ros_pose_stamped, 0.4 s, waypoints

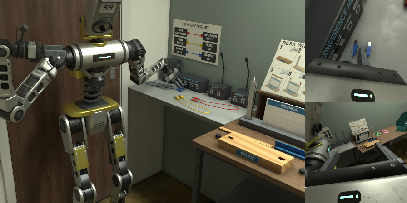R 265 -276 454, 30 95 -7, 95 -30 4, 110. L -126 734 26, 41 51 -76, 35 -86 -38, 18. Base. Camera 1496 -778 737, -74 58 -35, 61 80 3
right_pose: {position: {x: 0.2653, y: -0.2763, z: 0.4538}, orientation: {x: -0.581, y: -0.444, z: -0.559, w: 0.390}}
right_gripper: {position: 0.1100}
left_pose: {position: {x: -0.1265, y: 0.7340, z: 0.0259}, orientation: {x: -0.929, y: -0.125, z: -0.254, w: 0.238}}
left_gripper: {position: 0.0175}
base: {forward: 0.0000, left: 0.0000, turn_left: 0.000}

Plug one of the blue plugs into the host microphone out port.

right_pose: {position: {x: 0.2653, y: -0.2759, z: 0.4540}, orientation: {x: -0.581, y: -0.444, z: -0.559, w: 0.390}}
left_pose: {position: {x: -0.1288, y: 0.7392, z: 0.0222}, orientation: {x: -0.931, y: -0.129, z: -0.255, w: 0.227}}
left_gripper: {position: 0.0171}
